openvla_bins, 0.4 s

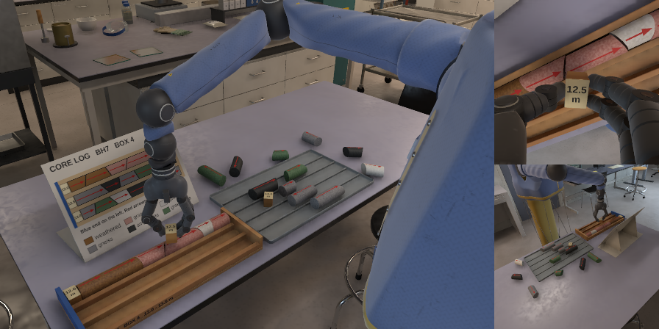R -210 176 1157, 0 86 52, 98 -10 17, 23, tips 0 -24 175, 15 23 178, -15 22 178. Base. Camera 857, 0 -86 -51

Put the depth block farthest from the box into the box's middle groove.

78 157 80 128 94 108 15 128 128 128 128 128 128 128 128 128 128 128 128
